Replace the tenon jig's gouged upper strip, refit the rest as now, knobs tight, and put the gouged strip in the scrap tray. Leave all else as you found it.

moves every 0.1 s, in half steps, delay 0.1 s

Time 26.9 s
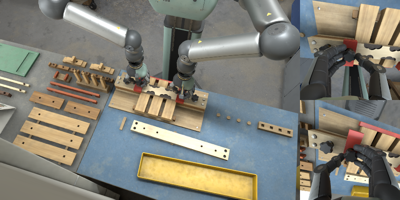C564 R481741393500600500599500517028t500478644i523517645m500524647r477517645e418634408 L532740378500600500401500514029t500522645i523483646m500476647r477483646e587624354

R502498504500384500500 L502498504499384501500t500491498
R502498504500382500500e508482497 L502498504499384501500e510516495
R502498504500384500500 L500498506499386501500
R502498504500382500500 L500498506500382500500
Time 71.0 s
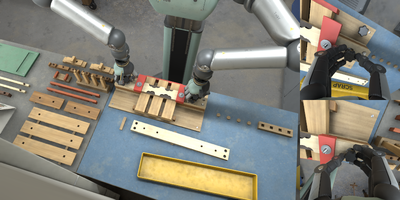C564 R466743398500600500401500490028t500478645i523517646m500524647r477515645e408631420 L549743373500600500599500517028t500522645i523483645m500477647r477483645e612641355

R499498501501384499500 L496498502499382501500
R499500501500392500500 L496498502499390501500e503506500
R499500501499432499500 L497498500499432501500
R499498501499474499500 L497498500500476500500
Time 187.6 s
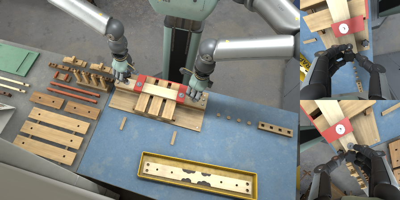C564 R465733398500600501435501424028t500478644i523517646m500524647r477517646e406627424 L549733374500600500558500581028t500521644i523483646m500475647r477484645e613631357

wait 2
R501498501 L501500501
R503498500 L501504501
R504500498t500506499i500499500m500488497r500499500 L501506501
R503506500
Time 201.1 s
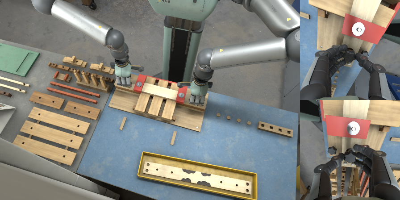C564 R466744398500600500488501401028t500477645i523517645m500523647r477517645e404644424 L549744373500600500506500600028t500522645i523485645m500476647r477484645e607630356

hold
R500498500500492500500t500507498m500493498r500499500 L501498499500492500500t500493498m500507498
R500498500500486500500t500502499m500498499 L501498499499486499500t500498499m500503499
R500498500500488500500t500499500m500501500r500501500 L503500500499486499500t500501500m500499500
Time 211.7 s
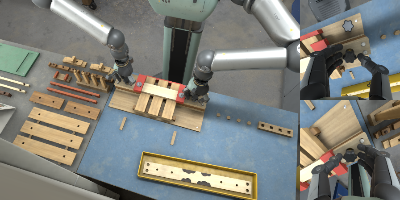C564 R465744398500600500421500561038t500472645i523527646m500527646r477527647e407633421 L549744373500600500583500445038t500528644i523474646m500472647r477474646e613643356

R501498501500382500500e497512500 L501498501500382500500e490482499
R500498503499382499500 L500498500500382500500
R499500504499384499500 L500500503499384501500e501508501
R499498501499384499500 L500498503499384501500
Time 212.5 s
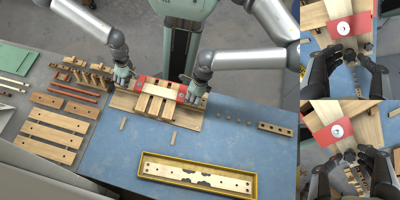C564 R466744398500600500442500419038t500472645i523527646m500527646r477527647e408632421 L549744373500600500552500585038t500528644i523474646m500472647r477474646e613643356

hold
L500498503500500500500
hold
R501498501500504500500t500503500i500497500m500497500r500496500 L501498501500504500500t500498501i500502501m500504500r500503501
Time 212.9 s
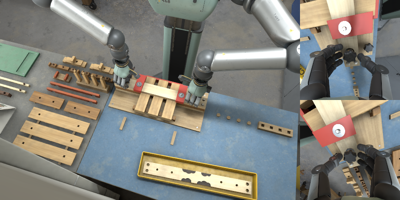C564 R465744398500600500443500418038t500472645i523527646m500527646r477527647e408632421 L549744373500600500551500586038t500528644i523474646m500472647r477474646e613643356

R501498501500510500500t500505500i500495500m500496500r500495500 L501498501500510500500t500496501i500504501m500505500r500504501
R500498503500512500500m500496500r500495500 L500500503500512500500m500505500r500504500
R500500503500510500500t500505500i500495500m500496500r500495500 L500500503500510500500t500495500i500505500m500505500r500506500
R501500501500508500500t500499500i500496500m500496500r500496500 L500498503500508500500t500499500i500501500m500501500r500501500
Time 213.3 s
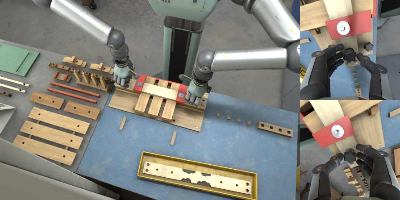C564 R465744398500600500438500421032t500475645i523523646m500524646r477523647e407632421 L549744373500600500556500583032t500526645i523477647m500476647r477477647e613643356

R500498500500506500500t500502500i500499500m500499500r500499500 L500498503500508500500t500496498i500502499m500503499r500502499
R500498500499532501500t500506498i500499499m500498499r500499499 L500500503500532500500t500493498i500503499m500504499r500502499
R500500503499576501500t500510497i500498499m500496499r500497499 L500500503500576500500t500492497m500506498r500503498e496490499
R501500501500606500500t500511497 L500498503500606500500t500492498i500504499m500507498r500504499
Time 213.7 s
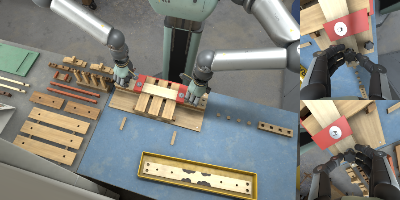C564 R465744398500600500429500430031t500475645i523520646m500523647r477520647e407633421 L549744373500600500566500575030t500524645i523479646m500476647r477480646e613643356

R500498500500614500500i500497499m500494498r500497499e497510503 L500498503500614500500t500492498m500508498
R499498501501616501500m500493498 L500498503501616499500
R499498501501616501500r500498500 L500498503501616499500t500492498i500502500m500509498r500502500e490488499
R499500501500618500500i500499500 L500498503501616499500m500510498
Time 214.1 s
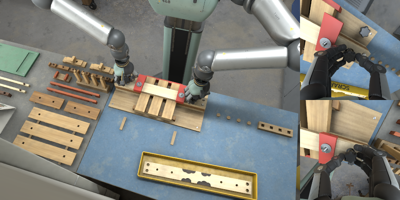C564 R466744398500600500400500504029t500477645i523518645m500524646r477517645e406635422 L549744373500600500600500503029t500522644i523483645m500475647r477483645e613641356

R497498503499616501500r500499500e499506501 L500498506500616500500
R499498504500616503500m500492498 L500498506500618500500
R499500504501616501500i500499500 L502498504499616499500e490486499
R499500504500618500500 L502498504500618497500
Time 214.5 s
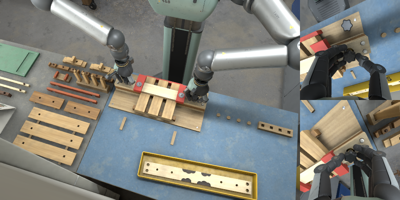C564 R466744398500600500439500579029t500478645i523517645m500524646r477516645e406637422 L549744373500600500566501425029t500523645i523484646m500476647r477485645e612638356

R499498504500616500500 L502498504500616497500t500491497i500501499r500501500
R502498504501616501500e499506501 L500498503501616499500t500492498i500501500e494486497
R502498504501616501500 L502500504500618500500t500491497
R502498504501616501500m500491498 L503500505500618500500e492486500
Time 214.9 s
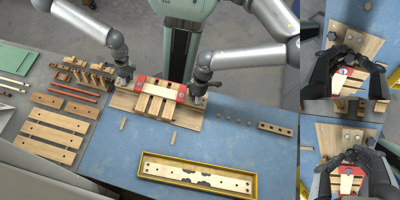C564 R465744398500600500522500597029t500478645i523516645m500524646r477516645e405640423 L549744372500600500485500401028t500523645i523485645m500476647r477485645e610635355

R502498504500618500500 L503498505500618500500
R503498503500618500500e499508501 L503498505501618499500
R503498503501618501500 L504498504500616497500t500490497
R503498503501616501500 L504500504500616500500e492486500
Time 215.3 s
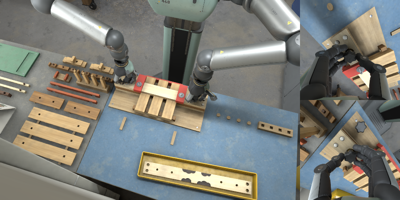C564 R465744398500600500589500545029t500478645i523516645m500524647r477516645e404642424 L549744373500600500414500449028t500523645i523485646m500477647r477485645e608632355

R504498501499616501500 L504500504500616500500
R504498501499616501500e500508497 L504498504500616500500e504510501
R503498500500618500500e501494499 L506498503501618499500
R503498500500616500500e504482496 L506500503501616499500
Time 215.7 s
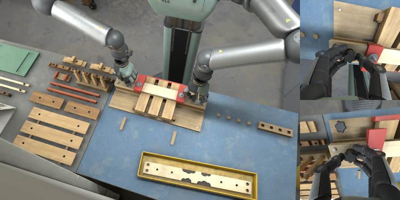C564 R465744398500600500592500460029t500478645i523516645m500524647r477516645e404644424 L548744373500600500406500533028t500523645i523485646m500477647r477485645e608631355

R503498500500618500500 L504500501499618499500
R503498500501618501500 L506500500500616500500
R501500499501616501500e500510500 L506498500501616499500
R501500499500590503500 L506498500500590500500
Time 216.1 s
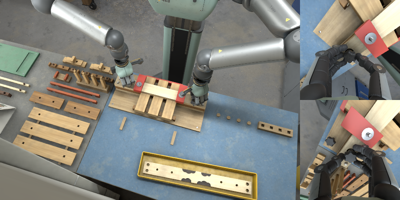C564 R465744398501600500528500404029t500478645i523516645m500524647r477516645e404643424 L548744373500600500465500594028t500522645i523485646m500476647r477485645e606630355

R501498499499546501500 L506500500500544500500
L504500498500512500500
Lm500511497r500501500
hold
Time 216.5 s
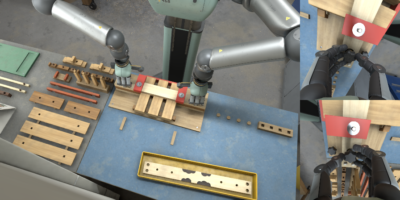C564 R465744398500600500487500401029t500477645i523516645m500524647r477516645e404644424 L549744373500600500506500600028t500522645i523485646m500476647r477485645e606629356

L501500501500500500500
hold
hold
hold
R501498499500492500500t500506499m500495499 L503498500500492500500t500495499m500507498
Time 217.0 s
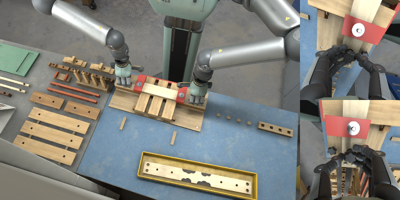C564 R465744398500600500487500401029t500477645i523516645m500524647r477516645e404644424 L548744373499600500506500600028t500522645i523485646m500476647r477486645e606629356

R501498499500486500500t500501500m500499500 L504498498499484499500t500499500m500501500
R501498499500486500500t500499500i500501500m500501500 L504500498499486499500t500501500i500499500m500499500r500499500
R500498500500482500500r500501500 L504500498500484500500
R500500500499446501500t500499499i500502500m500502500r500502500 L503500500500446500500t500500499i500498500m500499500r500498500
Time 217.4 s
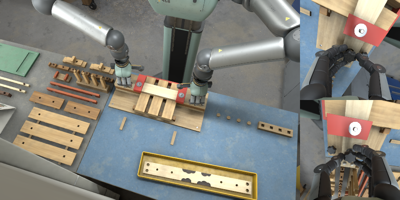C564 R466744398500600500494500400031t500476645i523516645m500524647r477516645e404644424 L549744373500600500499500600031t500524645i523485646m500475648r477486645e606629355

R500500500497406500500i500502500r500503500e501492499 L501498501499406501500t500500499i500498500m500499500r500498500
R501498501499386499500t500497499i500505500m500505500r500505500 L500498500499386501500t500503499i500495500m500496500r500495500
R501498501500384500500t500496500m500503500 L500498500499384501500t500505500i500491501m500496500r500490501e506510500
R500500503500384500500 L500500500500384500500t500505500i500491501m500498499r500490501
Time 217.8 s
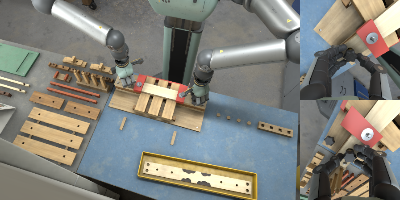C564 R465744398500600500551500414035t500474645i523518645m500526647r477518645e404643424 L549744373500600500443500582034t500526645i523483646m500474648r477484645e608631355

R500498503500384500500t500498500i500503500m500499500r500503500e504490496 L500498503500384500500m500500499
R500498503500382500500t500500501i500504501r500505501 L502498504499382501500t500501500m500501499r500496501
R501498501499382499500t500501500i500504501r500505501e504486496 L502498504499384501500t500499500i500498500e504514501
R501498501500382497500i500504501 L501500501500382500500
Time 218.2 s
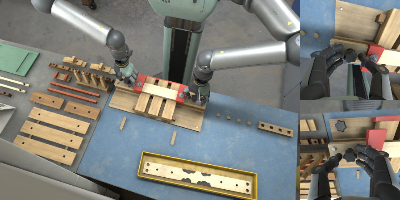C564 R465744398500600500599500484039t500471645i523523645m500528647r477523646e405641423 L549744373500600500400500509040t500530645i523474646m500472647r477475646e609634355

R500498503500382500500 L499500501500382500500r500499500
R500500503500384500500e507490493 L500500503499384501500e503512500
R501500501499384499500r500501500 L500498503499384501500
R501498501499382499500 L501498501500382500500
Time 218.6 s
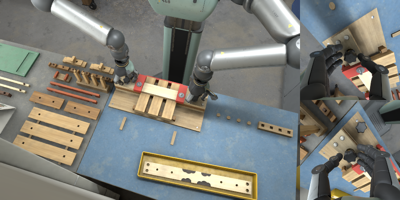C564 R465744398500600500575500566038t500472645i523526646m500527647r477526646e405638422 L549744373500600500430500429038t500529645i523473646m500473646r477473647e611637355

R500498503499384499500e505488494 L501498501500382500500e503510503
R500498503500382500500 L500498503499382501500
R501498501500382500500 L500498503499384501500
R501498501499382499500e505488494 L501500501500384500500e503510503
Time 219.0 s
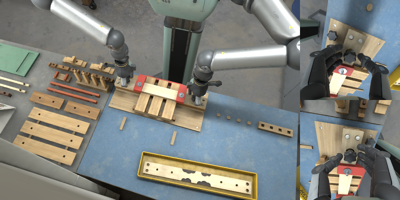C564 R465744398500600500497500600038t500472645i523526646m500527647r477527646e406636422 L549744373500600500510500401038t500529645i523473646m500473646r477473647e612639355

R500500503499382499500 L501500501500382500500
R500500503499384499500 L500498503499382501500
R500498503499382499500e507488495 L500498503499382501500e504510501
R501498501499382499500e500502500 L500498503500382500500
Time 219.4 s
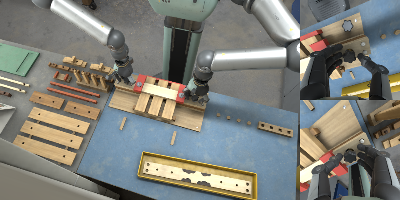C564 R465744398500600500421500562038t500472645i523526646m500527647r477527646e407634421 L549744373500600500583500444038t500529645i523473646m500473646r477473647e613642356

R501498501499384499500 L500500503500384500500e499504499
R500500503500384500500 L500500503499384501500e496486499
R501498501500382500500 L501498501499382501500
R501498501499382499500 L501498501499382501500e503500500
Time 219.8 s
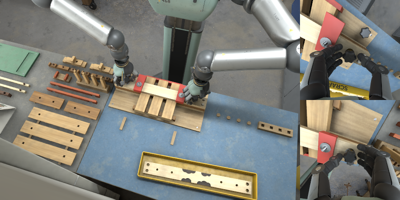C564 R465744398500600500402500478038t500472645i523526646m500527647r477527646e407633421 L549744373500600500596500528038t500529645i523473646m500473646r477473647e612642355

R500498503499390499500 L501500501500390500500
R500498503500432500500 L500498503500432500500
R500500503500476500500 L500498503
hold
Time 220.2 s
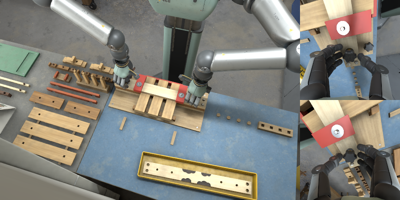C564 R465744398500600500442500419038t500472645i523526646m500527647r477527646e408631420 L549744373500600500552500585038t500529645i523473646m500473646r477473647e613643355

L500500503500500500500
R501498501
Rt500502500i500499500m500498500r500499500 Lt500499500i500501500m500501500r500502500
R501498501500508500500t500505500i500496500m500495500r500495500 L501498501500506500500t500495500i500505500m500505500r500505500
R501498501500514500500t500508500i500492500m500491500r500492500 L501498501500512500500t500492500i500508500m500508500r500508500
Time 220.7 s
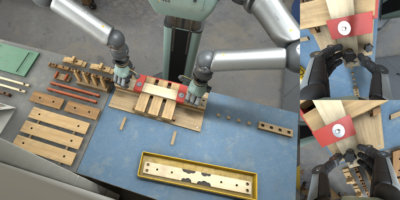C564 R465744398500600500443500418037t500472645i523526646m500527647r477527646e408631420 L549744373500600500551500586038t500529645i523473646m500473646r477473647e613643355

R500498503500512500500t500505500i500491500m500495500r500496500 L501498501500512500500i500505500m500510500r500505500
R500498503500508500500t500499500i500496500m500499500r500496500 L500498503500510500500i500505500m500499500r500505500
R501500501500506500500i500496500m500500499r500496500 L500500503500508500500t500499500i500501500m500501499r500501500
R501500501500514500500t500514495i500496498m500491497r500494498 L500500503500514500500t500487495i500506498m500509497r500506498
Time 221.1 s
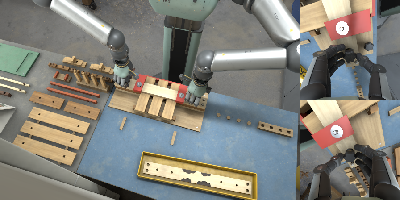C564 R465744398500600500437500423031t500475645i523519646m500523647r477521646e408631420 L549744373500600500558500582030t500524645i523479646m500476647r477480646e613642355

R500500503500554500500t500528488i500489496m500484495r500488496 L500498500500552500500t500474489i500512496m500517495r500512496
R500498503499594501500t500530486i500489495m500482494r500488495 L500498500500594500500t500466481i500517493m500522492r500517493e497490500
R497498500500614503500t500521491i500495498m500484495r500494498 L499498501500614500500t500468483
R494498500501616501500t500522491i500497500m500479494r500497499 L497498500500616500500t500469483i500510497m500528491r500509497e493486499
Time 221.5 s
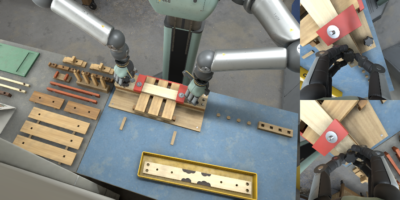C564 R466744398500600500412500452028t500480644i523510643m500525647r477512644e407633421 L550744373500600500584499554027t500519644i523489644m500475647r477490643e613642356

R493498502500618500500t500525489i500498500m500476493r500495499 L494496500500618500500m500531490r500504500
R495498503500616500500t500528486i500496498m500474491r500493497 L493496502500616500500i500504499m500532488r500502500
R496498504501618501500t500530484i500494497m500472490r500491496e497508503 L493496505500616500500i500503499m500532488e489486498
R495498506501618501500i500496498 L495496506500618497500t500473486i500502499m500531489r500499500e484484497
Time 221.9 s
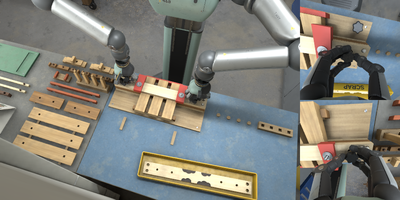C564 R466744397500600500407500536027t500481644i523507642m500526647r477511644e406636422 L550744372500600500596500471026t500517643i523494642m500473647r477497641e613640356

R496498507500618500500t500531484i500496499m500470489r500490496 L495496509500620497500t500474487i500501500e484486497
R498498509500618500500 L496498510501618499500t500475488m500530490r500498501e489486498
R499498510500618500500 L498498511501618499500t500476488i500500501m500529490
R502498510500618500500 L501498511500618497500t500476488i500499500r500497501
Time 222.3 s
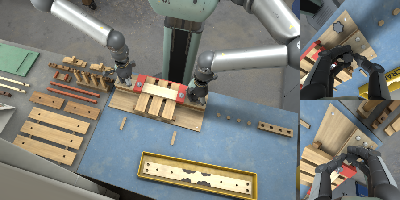C564 R465744397500600500468500595027t500481643i523502640m500526647r477510643e405638422 L549744372500600500539500408026t500517643i523494643m500473647r477497641e611636355

R502498510500616500500t500529485i500500501r500491497e497508503 L502498513499618499500t500477489m500527491
R503498508500616500500 L503498511500618500500t500478489i500498500r500497501e489486501
R506498508501618501500t500528485i500501500r500493497 L506498511501618499500t500479490i500498501m500526491e490484499
R507498507500618500500t500527486i500501500m500471489 L508498509500618497500t500478490e490486499
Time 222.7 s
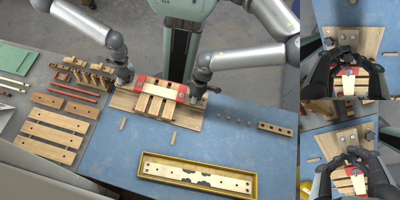C564 R464744397500600500552500585027t500481644i523502641m500526647r477510644e404640423 L548744372499600500454500411026t500518644i523493643m500474647r477495641e609634355

R507498504500618500500 L509498508500618497500e493488499
R509498502500618500500t500526488i500502501m500471490r500494498 L510498506500618500500e496486502
R509498505501618501500 L512498505500620500500e507502501
R509496502501612501500i500501501r500501501 L513498504499612499500e510514501
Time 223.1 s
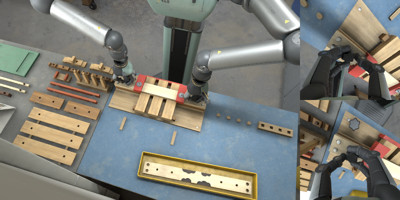C564 R464745398500600500599500514026t500482643i523502640m500526647r477506642e404642424 L547744373500600500402500479027t500518644i523493643m500474647r477495642e607631355

R506498500500486500500t500524488i500502501m500470489 L504500501500484500500e496498499
L504498498
R506498500i500500499r500502501 Li500498501r500501500
Ri500498499r500503501
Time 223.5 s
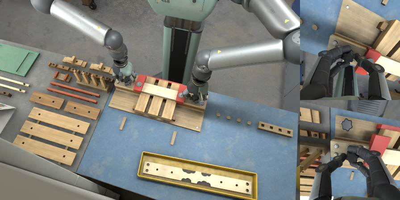C564 R464745398500600501600500497027t500482643i523503641m500526648r477505642e403642425 L547744373500600500400500495026t500518644i523493643m500474647r477494642e606631355

hold
Rt500522490i500499500m500470489r500504502 L507498501500504500500t500479491i500498501
Rt500521491m500471490 L507498501500542500500t500480491m500525492r500499500
Rt500520491r500504502 L507500501500586500500t500481491i500498500m500524492e508508500
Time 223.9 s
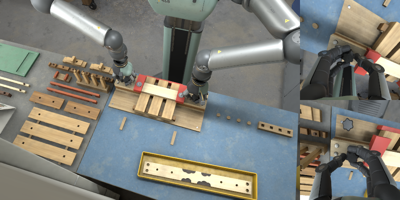C564 R464745398500600500600500497027t500482643i523503641m500527648r477506642e403642425 L547744373500600500400500496026t500518644i523492644m500474647r477495642e606631355

Rt500520492i500501500m500472490 L506500500500610500500t500482492
Rt500519492 L507498498500614500500r500498501
Rt500518492m500473490 L505498497500616500500t500480491i500502500m500525492r500499501
Rt500518493r500503501 L504498496500614500500t500477489i500505497m500526491
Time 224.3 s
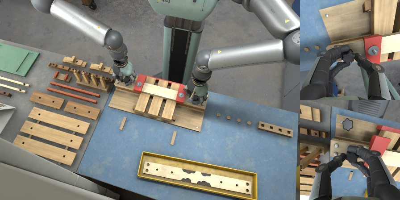C564 R464745398500600500600500497027t500482644i523504641m500526648r477508643e403642425 L548744373500600501422499563027t500519644i523490644m500474647r477495641e606631355

Rt500517493m500474491r500504501 L504498496500588500500i500505498
R503498500500500500500 L503500500500464500500
hold
hold
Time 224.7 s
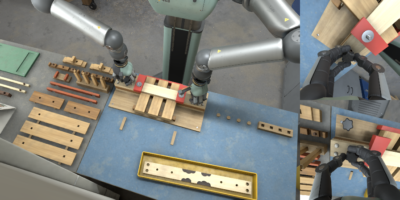C564 R464744398500600500600500497027t500482644i523504641m500526648r477509644e403642425 L548744374500600501453499588027t500518644i523493642m500473647r477496642e606631355

Rr500501500 Lt500476489i500499501m500529490r500503499
hold
R504498501t500509497m500485496 Lt500487495i500499500m500517496r500502499
R507498501t500501500m500498500 L508498494t500499500i500500499m500502500r500499500
R510498501t500499500m500501500 L509498492t500501500m500499500e509494502
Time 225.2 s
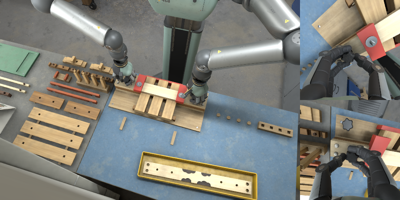C564 R464744398500600500600500497027t500482644i523504641m500526648r477510644e403642425 L548745374500600501442499581027t500518644i523495642m500473648r477495642e606631355

Ri500501500r500501500 Li500499500r500498501e504494501
Rt500500499i500502500m500501499r500502500 Lt500499499i500497501m500498500r500497501
Ri500503500m500502500r500503500 Lt500499499m500498500r500496501
R506494500t500498499i500506501m500505500r500506501 L505494497t500502499i500493501m500495500r500492501
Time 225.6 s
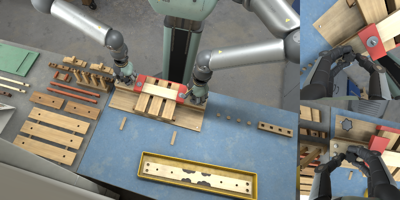C564 R465744398500600500600500497032t500478645i523504641m500527648r477510644e404642424 L548744373500600502442499581032t500522645i523496641m500472648r477495642e607631355

R506484500t500493500i500520504m500506500r500514502 L507484498t500507499i500479504m500494499r500480503
R504472501500492500500t500492500i500525505m500503499r500513502 L507472501500486500500t500508499i500474504m500496499r500477503
R502466507500476500500t500492500i500526505m500500499r500511502 L507464507499462501500t500507500i500476504m500499499r500485503
R501472514500456500500t500497500i500510502m500497499 L506470511497436500500t500504501i500491502m500502500
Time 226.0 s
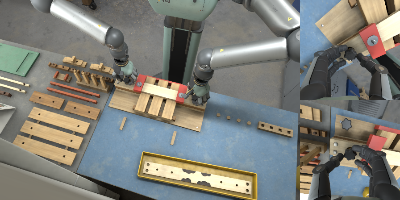C564 R465741398501600500600499500042t500473645i523519644m500532647r477521645e404641424 L549741373500600502438499579042t500527644i523480645m500467647r477479645e608629356

R500484518500436500500i500501501m500497500 L508484515500414500500t500500501i500500501m500503500e506496505
R498494520500422500500t500502500i500496500m500497500 L509494516500400500500m500503500
R498498520500418500500m500497500r500501500e496492504 L509498516500394500500t500498500m500503500
R501498520499418499500m500498500e497492506 L509498516500394500500m500503500
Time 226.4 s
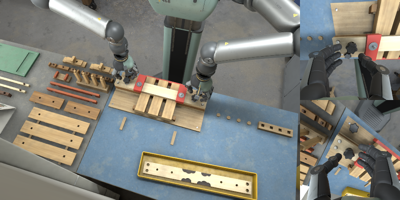C564 R465738401500600501590500543042t500470645i523529646m500529647r477526646e403638426 L551737375500600501405499530043t500530645i523472646m500469647r477472646e611627357

R501498520499416499500e502494504 L511498518499394499500
R500498521500416500500 L511498518497394500500
R500496521500416500500 L511498515497394500500
R500498521499416499500 L509498516500394500500e506506500
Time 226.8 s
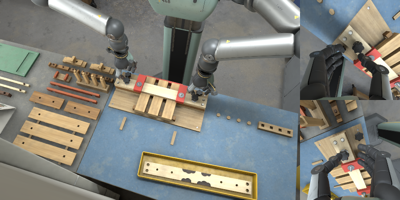C564 R465737405500600500549500587039t500471645i523528646m500528647r477527646e402637427 L553737379500600500411500454040t500530645i523473646m500472647r477472646e613629357

R501498520499418499500 L509498516500394500500e503504500
R501498520500418500500 L509498516499394501500e507504501
R501498520500416500500 L511500515499394501500e507506501
R501498520500416500500 L512498516500394500500e508506500
